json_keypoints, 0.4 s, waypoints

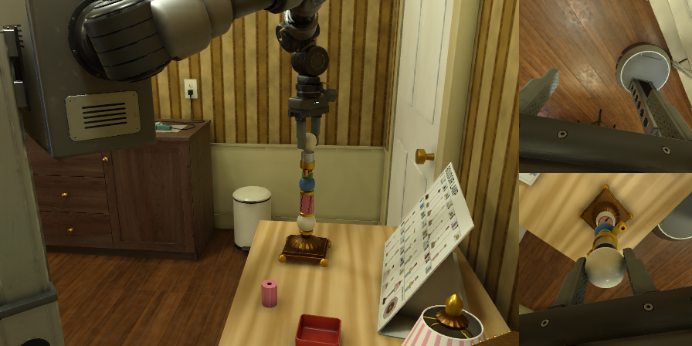R 590 -70 1084, 0 0 -100, -99 -16 0, 44. L 332 477 1273, 0 0 -100, 0 -100 0, 110. Base. Camera -174 -912 1364, 56 77 -31, 81 -59 -1
{"right": {"points": [590.1, -69.4, 1203.9, 621.6, -64.4, 1083.9, 558.9, -74.8, 1083.8]}, "left": {"points": [332.0, 476.8, 1393.3, 332.0, 411.7, 1273.4, 332.0, 541.7, 1273.3]}, "base": [0.0, 0.0, 0.000]}

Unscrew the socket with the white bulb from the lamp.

{"right": {"points": [590.0, -68.8, 1204.1, 603.4, -41.2, 1084.1, 576.9, -96.6, 1084.1]}, "left": {"points": [332.5, 477.2, 1393.2, 332.4, 412.1, 1273.3, 332.5, 542.1, 1273.2]}, "base": [0.2, 0.0, 0.000]}
